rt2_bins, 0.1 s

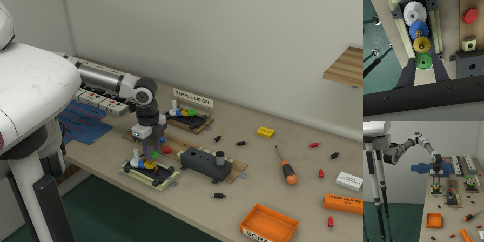R 615 -47 94, -1 -1 -100, 99 -14 -1, 32. Camera -229 -677 892, 72 44 -55, 49 -87 -6

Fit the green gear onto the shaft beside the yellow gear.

0 128 126 127 128 128 128 194
